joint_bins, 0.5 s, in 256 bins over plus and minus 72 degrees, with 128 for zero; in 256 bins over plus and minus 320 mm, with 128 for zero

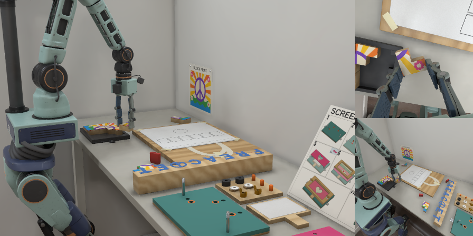R joints -8 12 4 139 -3 30 -14, 333 56 86, 0 -1 -100, 46 -89 1, 54. Torso joints 353. Base. Camera -283 -1800 586, 40 88 -24, 91 -42 -1

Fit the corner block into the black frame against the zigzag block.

128 131 149 127 120 126 70 82 128 128 128 128
